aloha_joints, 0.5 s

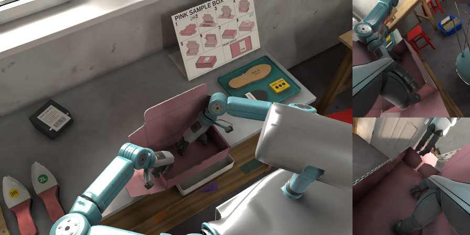R joints 57 23 -64 78 79 -62 -43, 482 -38 797, -6 1 -100, 10 100 1, 83, tips 17 -1 125, 21 101 126, 5 94 124. L joints 78 49 -89 110 87 -51 -28, 421 131 864, -1 8 -100, -11 99 8, 10, tips 12 -26 124, 21 -50 123, 2 -52 123. Torso joints 294. Base. Camera -29 344 1931, 49 -29 -82, -51 -86 0
[1.360, 0.855, -1.559, 1.914, 1.526, -0.898, -0.487, 0.10, 0.012, -0.026, 0.124, 0.021, -0.050, 0.123, 0.002, -0.052, 0.123, 0.988, 0.399, -1.115, 1.370, 1.386, -1.079, -0.755, 0.87, 0.017, -0.001, 0.125, 0.021, 0.101, 0.126, 0.005, 0.094, 0.124, 0.294, 0.000, 0.000, 0.000]

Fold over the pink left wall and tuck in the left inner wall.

[1.175, 1.108, -1.298, 1.666, 2.188, -1.009, -1.333, 0.55, 0.015, -0.012, 0.124, 0.021, -0.079, 0.125, 0.004, -0.079, 0.125, 0.982, 0.390, -1.125, 1.337, 1.380, -1.081, -0.767, 0.85, 0.016, 0.001, 0.125, 0.021, 0.099, 0.126, 0.004, 0.095, 0.125, 0.293, 0.000, 0.000, 0.000]
